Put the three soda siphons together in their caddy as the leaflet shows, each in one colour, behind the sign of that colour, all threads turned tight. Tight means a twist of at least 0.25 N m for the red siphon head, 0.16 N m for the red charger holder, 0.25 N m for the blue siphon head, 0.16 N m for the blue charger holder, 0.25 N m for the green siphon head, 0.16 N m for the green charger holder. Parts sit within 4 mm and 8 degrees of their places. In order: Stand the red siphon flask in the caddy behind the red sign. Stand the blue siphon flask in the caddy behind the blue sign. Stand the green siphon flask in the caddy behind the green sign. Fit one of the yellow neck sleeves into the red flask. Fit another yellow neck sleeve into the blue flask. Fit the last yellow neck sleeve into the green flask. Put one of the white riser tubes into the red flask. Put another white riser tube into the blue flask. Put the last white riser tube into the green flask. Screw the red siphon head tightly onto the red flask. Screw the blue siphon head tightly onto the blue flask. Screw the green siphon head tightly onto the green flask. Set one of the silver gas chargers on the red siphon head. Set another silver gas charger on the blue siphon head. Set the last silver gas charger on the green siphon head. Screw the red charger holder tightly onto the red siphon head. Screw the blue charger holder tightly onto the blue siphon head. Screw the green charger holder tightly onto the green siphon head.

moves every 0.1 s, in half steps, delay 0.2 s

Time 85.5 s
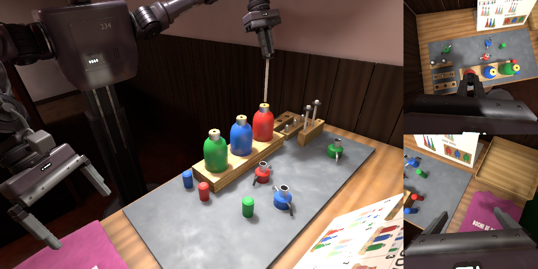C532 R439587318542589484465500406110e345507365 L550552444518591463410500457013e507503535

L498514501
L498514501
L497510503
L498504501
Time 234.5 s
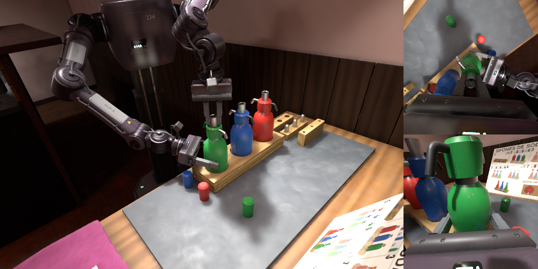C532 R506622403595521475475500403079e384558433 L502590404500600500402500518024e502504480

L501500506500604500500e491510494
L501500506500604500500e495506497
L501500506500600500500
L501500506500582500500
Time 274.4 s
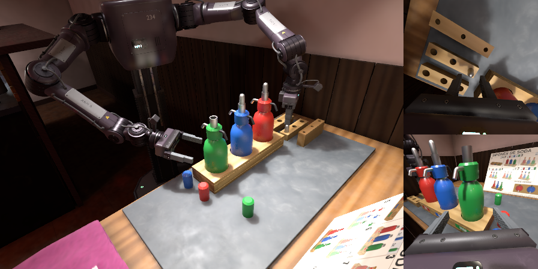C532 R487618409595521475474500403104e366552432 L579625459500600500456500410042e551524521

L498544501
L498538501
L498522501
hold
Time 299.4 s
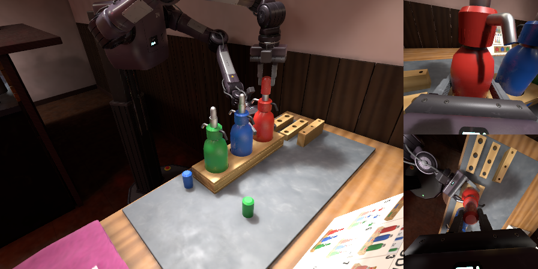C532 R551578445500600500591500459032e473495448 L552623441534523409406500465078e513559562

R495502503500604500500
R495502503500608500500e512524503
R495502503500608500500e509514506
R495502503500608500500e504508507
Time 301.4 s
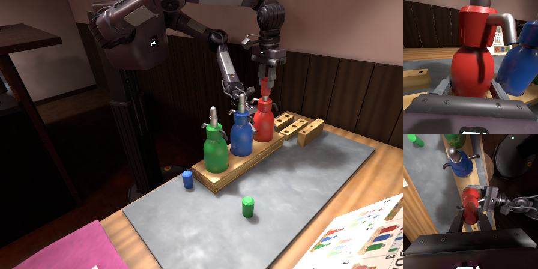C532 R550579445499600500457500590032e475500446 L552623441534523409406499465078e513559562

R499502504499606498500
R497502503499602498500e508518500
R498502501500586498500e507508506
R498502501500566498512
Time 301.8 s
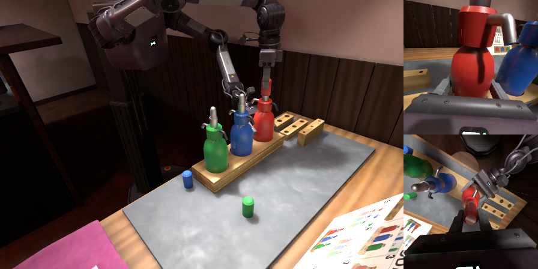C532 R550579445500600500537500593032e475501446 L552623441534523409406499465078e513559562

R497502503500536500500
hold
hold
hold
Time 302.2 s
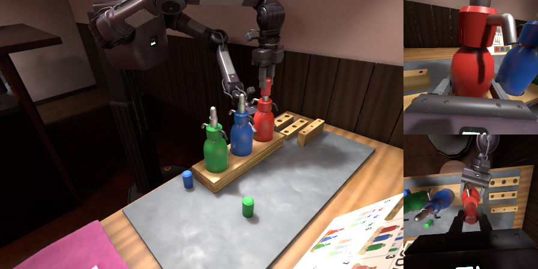C532 R550579445500600500577500563032e475502446 L552623441533523409406499465078e513559562

hold
hold
hold
R496498501500492498500
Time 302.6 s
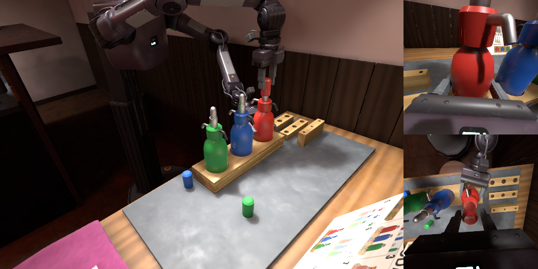C532 R551580445500600500577500563044e475502445 L552623441534523409406500465078e513559562

R496500501500456500500
R494500501498416500500
R495498503498400500500e499480514
R495498503500396500500
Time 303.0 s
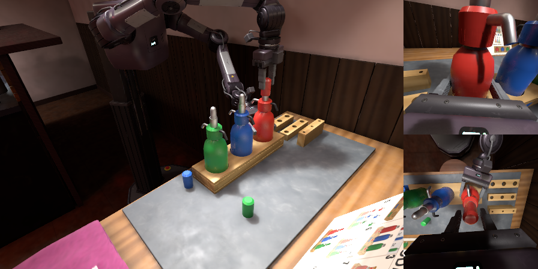C532 R551579445500600500573500569044e475501445 L552623441534523409406500465078e513559562

R495498503500396500500
R495498503500396500500e505498514
R498498501500396500500e507506512
R497500503500396500500e508510508
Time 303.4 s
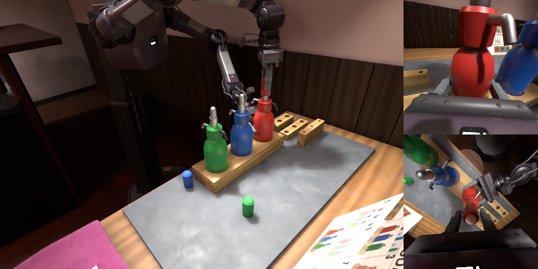C532 R550580445500600500494500600044e473496446 L552623441534523409406500465078e513559562

R495498503498396500500e508508508
R496498501498396500500e508508508
R498498501500396500500e508508510
R497500503500396500500e508510508
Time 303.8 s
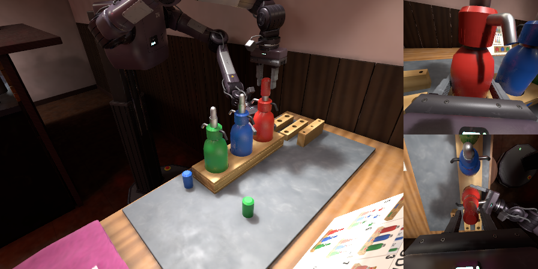C532 R550579445500600500424500565044e473496447 L552623441534523409406500465078e513559562

R495500503500396500500e506508508
R496498501500396500500e506508508
R495498503498396500500e509510506
R495500503498396500500
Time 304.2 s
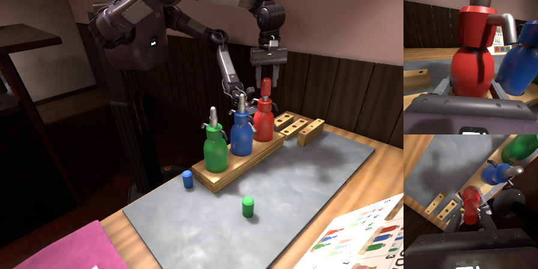C532 R550580445500600500400500491044e473496447 L552623441534523409406500465078e513559562

R497500503500394500500e506506508
R497498503500394500500e509514506
R498498501500396500500e508510508
R496498501500396500500e508506510
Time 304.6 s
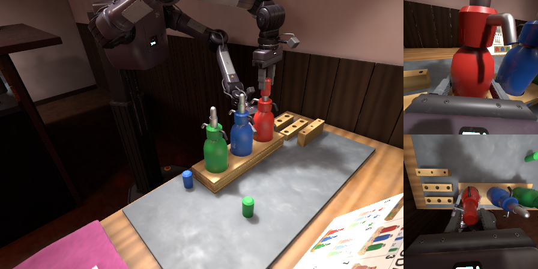C532 R550579445500600500438500421044e473495447 L552623441534523409406500465078e513559562

R495498503500396500500e506508508
R495500503500396500500e508510508
R498498501500396500500e506508508
R495498503498396500500e508508508
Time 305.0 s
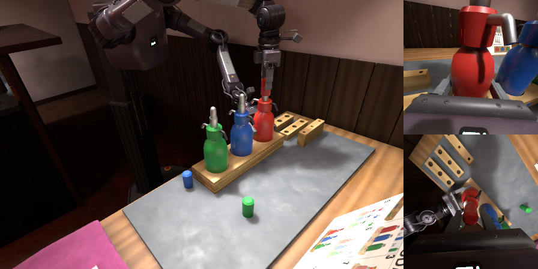C532 R550579445500600500514500401044e473496447 L552623441534523409406500465078e513559562

R495498503498396500500e509510506
R495500503500396500500e508508508
R497500503500396500500e506504510
R497498503500398500500
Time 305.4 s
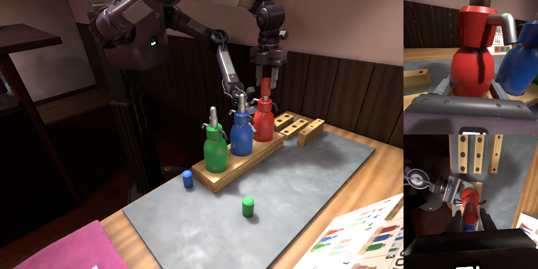C532 R550579445500600499574499433044e473496447 L552623441534523409406500465078e513559562

R498498501500416500500
R496498501500438500500
R495498503500466500500
hold
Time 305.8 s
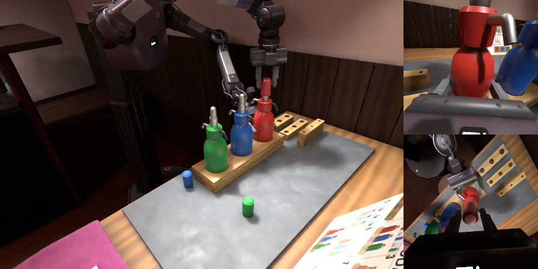C532 R550580445500600500599500511044e473493448 L552623441534523409406500465078e513559562

hold
R497498503500500500478
hold
hold
hold
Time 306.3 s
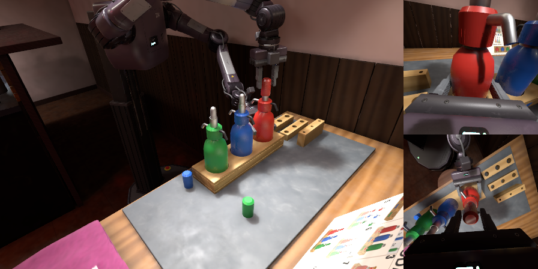C532 R550579445500600500597500526044e472492448 L552623441534523409406500465078e513559562

hold
hold
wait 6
R497498503500544500500
R497498503500588500500
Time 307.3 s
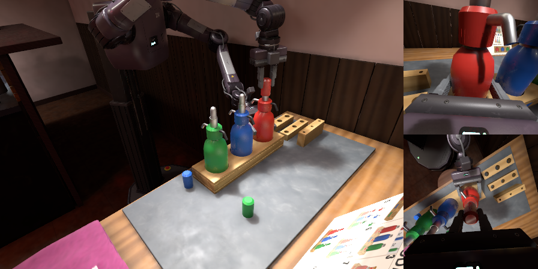C532 R550579445500600500597500526032e472492448 L552623441534523409406500465078e513559562

R498500501500602500500
R498500501500602500500
R497500503500602498500
R497500503500602498500
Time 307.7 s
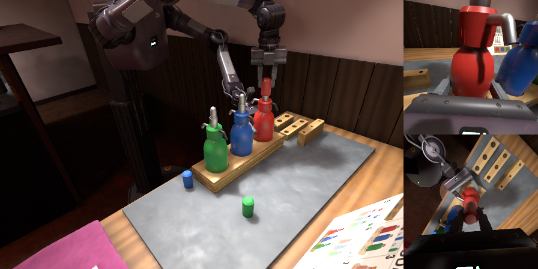C532 R550579445500600500599500483032e474496447 L552623441534523409406499465078e513559562

R497500503500602498500
R497500503500602498500e509512506
R497500503500602498500e506504508
R497500503500602498500e506504508
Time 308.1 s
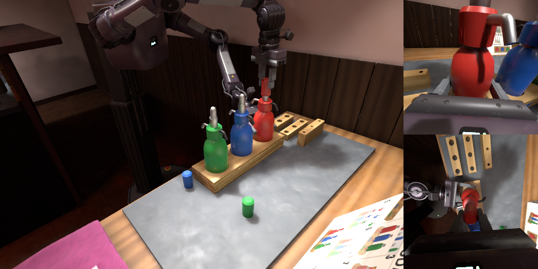C532 R550579445500600499549500413032e475501446 L552623441534523409406499465078e513559562

R498500501500602498500e506504508
R497500503500602498500
R497500503500602498500e507508506
R498500501500602498500e506504510
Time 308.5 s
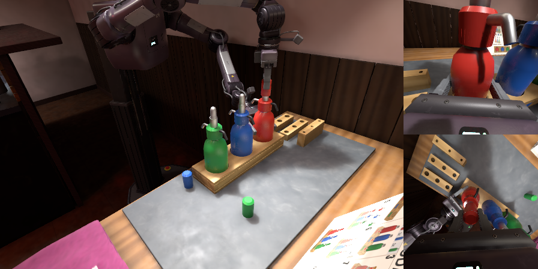C532 R550580445500600500473500404032e475500446 L552623441533523409406499465078e513559562

R497500503500602498500e506506508
R499500504500604498500e507510506
R499498504500602498500e505508505
R498498501500602498500e503504505
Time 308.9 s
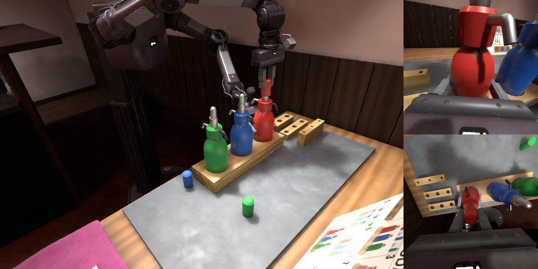C532 R550580445500600499418499442032e475500446 L552623441534523409406500465078e513559562

R498500501500602498500e503504505
R500500502500602498500e505510505
R499500504500602498500e505510503
R497500503499604498500e503506503
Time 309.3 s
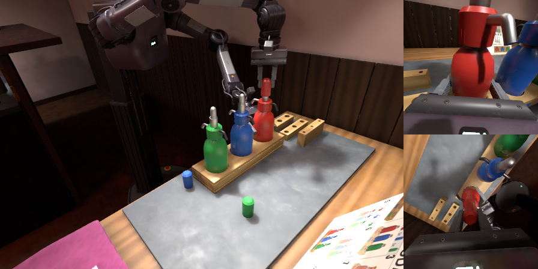C532 R550580445499600500404499527032e475500446 L552623441533523409406500466078e513559562

R498500501499604498500e503506503
R498498501500602498500e503508503
R498498501499602498500e505508505
R498498501499602498500e505506505
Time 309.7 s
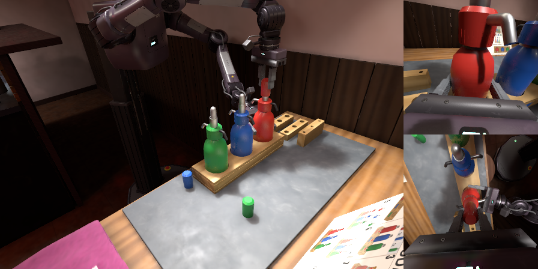C532 R550580445499600500452500588032e475500446 L552623441534523409406500465078e513559562

R498498501499602498500e505504505
R498500501499600498500
R498500501498584500500
R498498501500562500512e508514510
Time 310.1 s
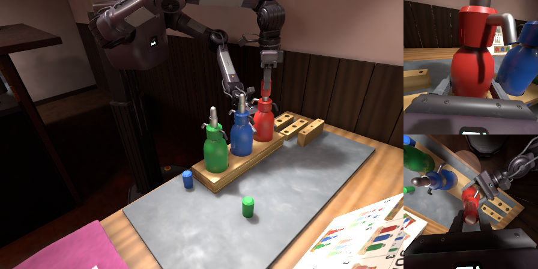C532 R550580445500600500527500596032e475500446 L552623441534523409406500465078e513559562

R495498503500534500500
hold
hold
hold
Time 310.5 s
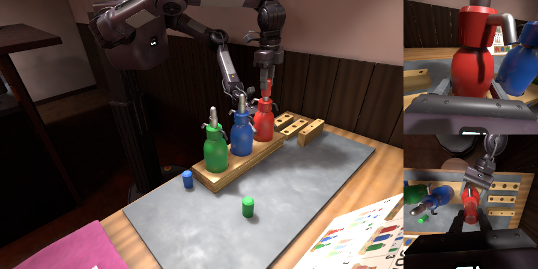C532 R551580445500600500569500573032e475502445 L552623441533523409406499465078e513559562

R495500503
R495500503500492500500
R495500503500456500500
R495498503500416500500
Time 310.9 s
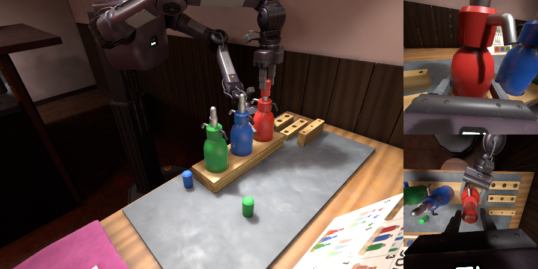C532 R551580445500600500569500572044e475502445 L552623441534523409406500465078e513559562

R495498503500398500500
R495498503500396500500
R495500503498396500500e497480514
R495500503499396498500
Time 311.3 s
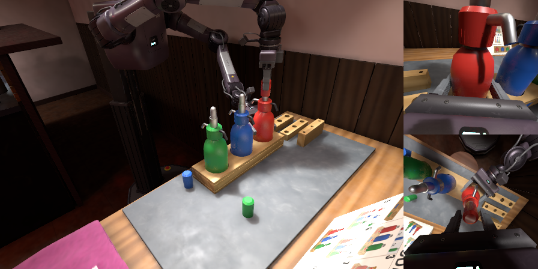C532 R551580445500600500522500598044e475500446 L552623441534523409406500465078e513559562

R495498503500396500500e502502507
R496498501500396500500e511516507
R498500501500396500500
R497498503500396500500e508506510
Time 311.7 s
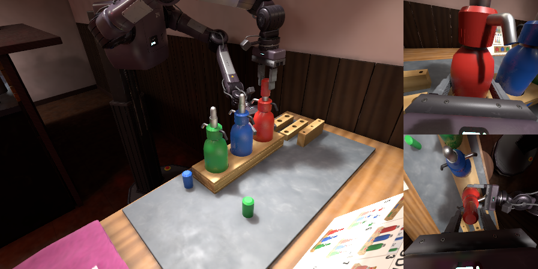C532 R550580445500600500445500583044e473496447 L552623441534523409406500465078e513559562

R495498503498396500500e511514507
R496500501500396500500
R496500501500396500500e508506508
R495498503498396500500e511512507
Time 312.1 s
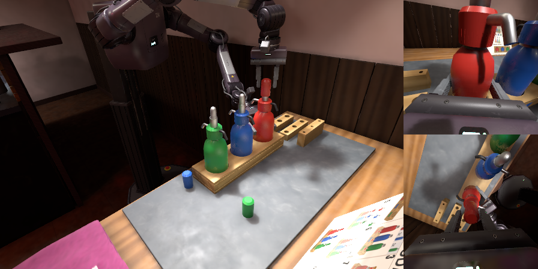C532 R551580445500600500402500518044e474496447 L552623441534523409406500465078e513559562

R495498503500396500500e509512506
R497498503500396500500e508508510
R497498503498396500500e508508510
R495498503498394500500e507510506
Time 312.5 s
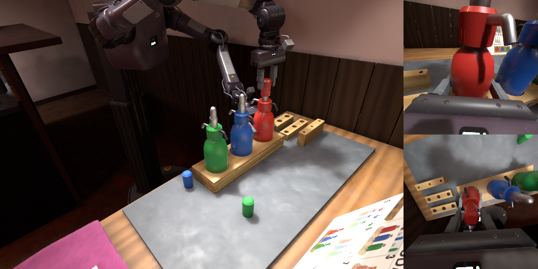C532 R550580445500600500419500442044e474496447 L552623441534523409406500465078e513559562

R496498501500394500500e507510506
R496500501500396500500e508508508
R497498503500396500500e508508510
R497498503500396500500e508508508
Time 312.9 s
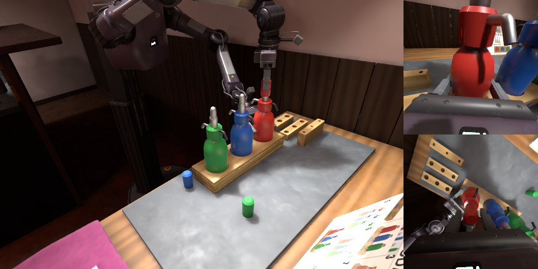C532 R551580445500600500486500401044e474496447 L552623441534523409406500465078e513559562

R495498503500396500500e508506508
R495498503500396500500e508508508
R495498503500396500500e508508510
R496500501500396500500e508506510
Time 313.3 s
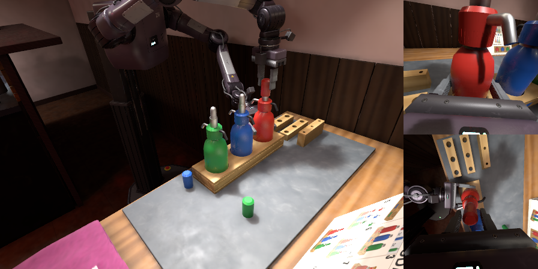C532 R551580445500600500553500415044e474496447 L552623441534523409406500465078e513559562

R497498503500394500500
R497498503498398500500
R495498503498416500500
R495500503500438500500
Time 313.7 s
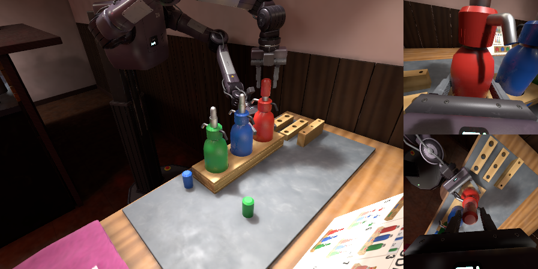C532 R551580445500600500600500490044e473495448 L552623441534523409406500465078e513559562

R498500501500466500500
R498498501
hold
R496498501500502500478
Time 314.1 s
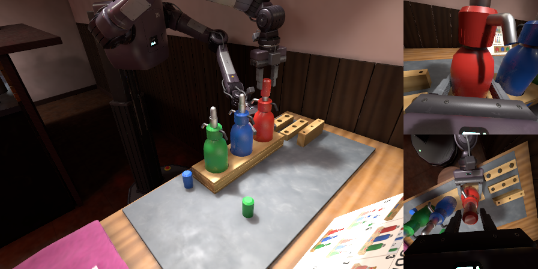C532 R550580445500600500593500538044e472491449 L552623441534523409406500465078e513559562

hold
hold
R497498503
hold
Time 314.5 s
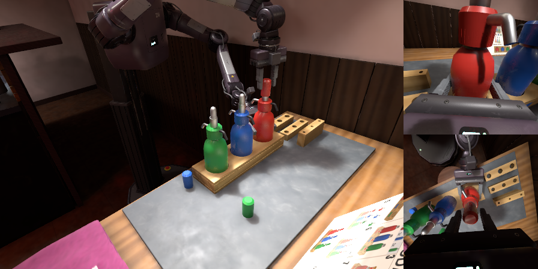C532 R550580445500600500593500538044e472491449 L552623441534523409406500465078e513559562

hold
hold
hold
R497498503500544500500
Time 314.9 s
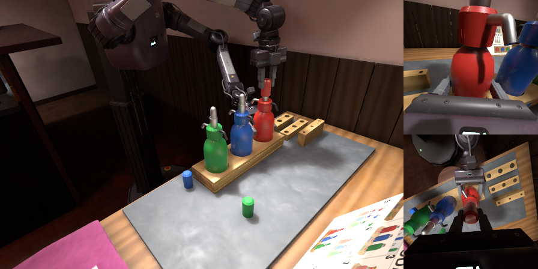C532 R550580445500600500593500537032e472491449 L552623441534523409406500465078e513559562

R497498503500588500500
R497500503500602498500
R497500503500604498500
R497500503500604498500
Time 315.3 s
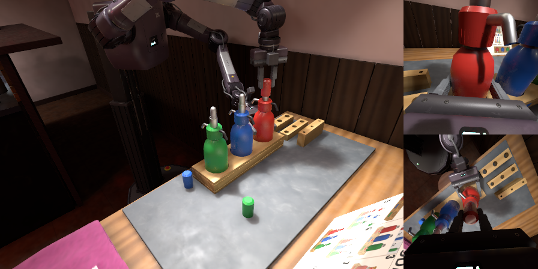C532 R551580445500600499600500505032e473494449 L552623441534523409406499465078e513559562

R497500503500604498500
R497500503500604498500
R497500503500602498500
R498500501500602498500e507510506
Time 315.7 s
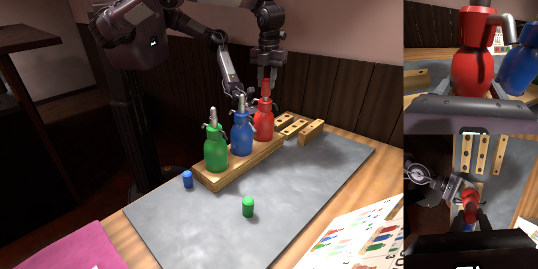C532 R550580445500600499573500432032e474498446 L552623441534523409406499465078e513559562

R500500502500604498500e504502509
R499500504500604498500e504504507
R499500504500604498500
R497500503500604498500e507510504
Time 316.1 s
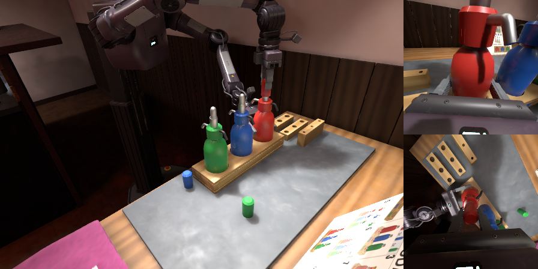C532 R550580445499600500502500400032e475500446 L552623441533523409406499465078e513559562

R498500501500604498500e505504505
R497500503500604498500e506504508
R498500501500604498500e506504508
R497500503499602498500e505504505
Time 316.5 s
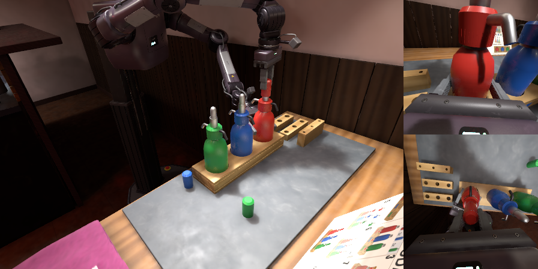C532 R550580445499600500430500429032e475501446 L552623441533523409406499465078e513559562

R497500503499604498500e507508506
R498498501500604498500e507510506
R498498501500604498500e507508506
R498498501500604498500e507506506
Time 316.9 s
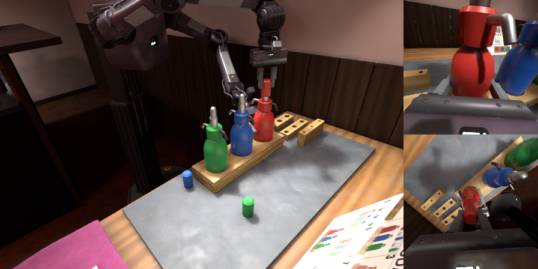C532 R550580445500600500400500500032e475500446 L552623441534523409406500465078e513559562

R498500501499604498500e506504508
R498498501499604498500e506506508
R498498501499604498500e507508506
R498498501500604498500e507508506
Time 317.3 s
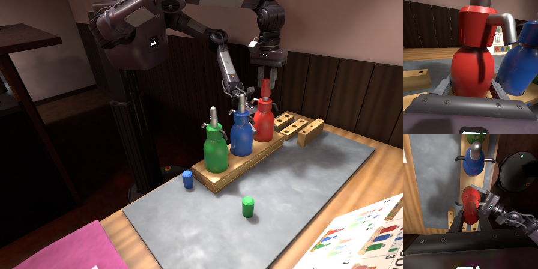C532 R550580445500600500430500572032e475500446 L552623441534523409406500466078e513559562

R498498501500604498500e506506508
R497498503499604498500e508508508
R497498503498600500500e504508507
R498498501500584498500
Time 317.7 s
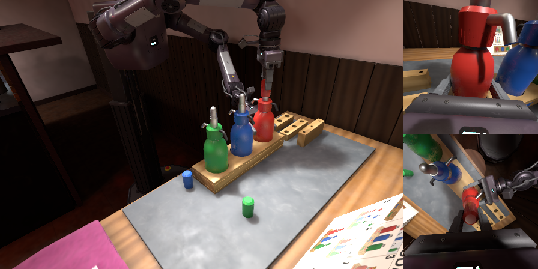C532 R551580445500600500503500600032e475501446 L552623441534523409406500465078e513559562

R495498503500562498512
R495498503500534498500
hold
R497498503500502500500
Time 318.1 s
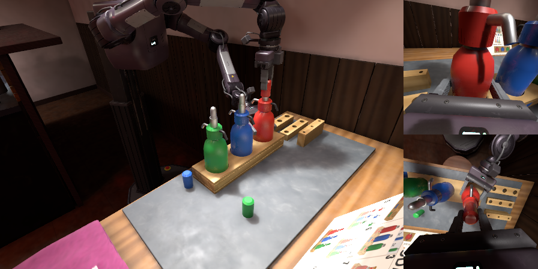C532 R551580445500600500562500579032e475502445 L552623441534523409406500465078e513559562

hold
hold
R495500503498492500500
R495500503498458500500
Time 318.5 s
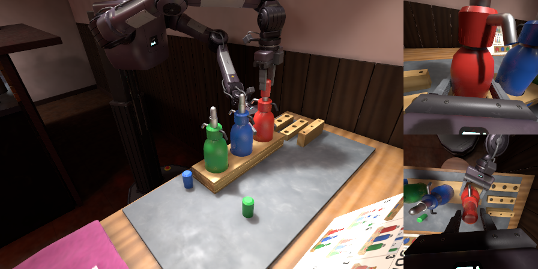C532 R551580445500600500566500575044e476502445 L552623441534523409406500465078e513559562

R495498503500420500500
R495498503500404500500e497484512
R495500503500402500500
R495498503500400500500
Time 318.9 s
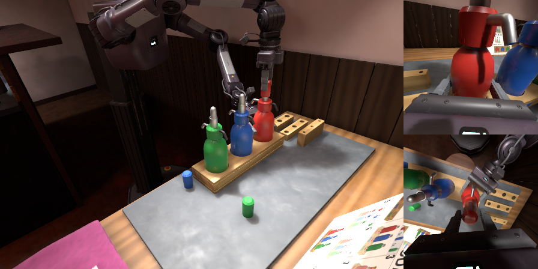C532 R551580445500600500538500592044e475501446 L552623441534523409406500465078e513559562

R498498501500400500500
R496498501500402500500e506502510
R495498503500402500500e507510506
R496500501500402500500e507510506
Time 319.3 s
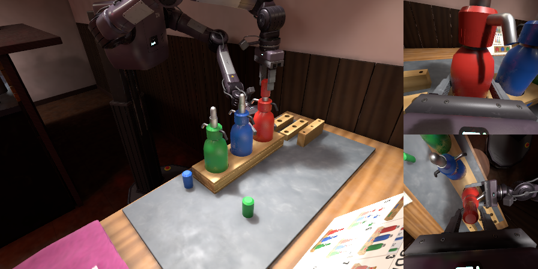C532 R551580445500600500464500593044e474496447 L552623441534523409406500465078e513559562

R497498503500402500500e506510508
R497498503498400500500
R495498503498400500500e506508508
R495498503500402500500
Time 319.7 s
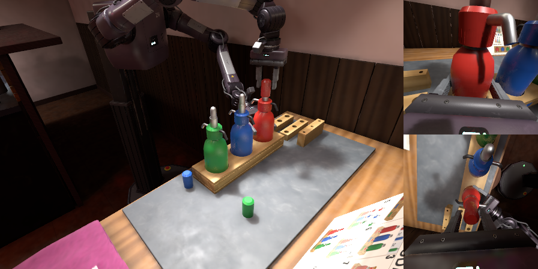C532 R551580445500600500410500543044e474496447 L552623441534523409406500465078e513559562

R496500501500402500500e509512506
R496498501500400500500e509514504
R495500503500404500500
R497498503500420500500e506506510
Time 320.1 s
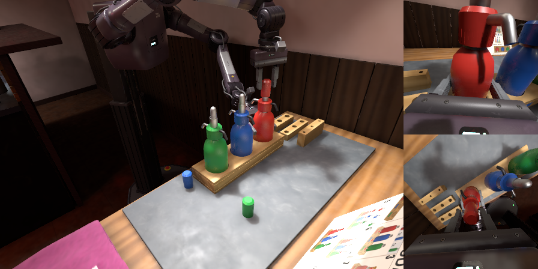C532 R551580445500600500405500468044e474496447 L552623441534523409406500465078e513559562

R495498503498442500500
R495500503500468500500
hold
R498498501
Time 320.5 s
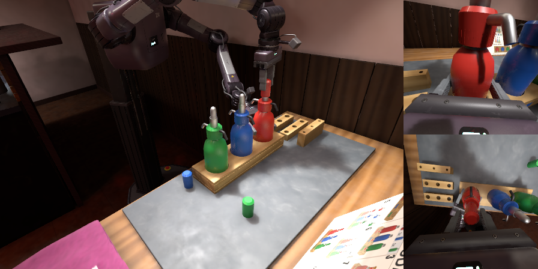C532 R551580445500600500441500420044e473496447 L552623441534523409406500465078e513559562

R498498501500500500478
hold
hold
hold
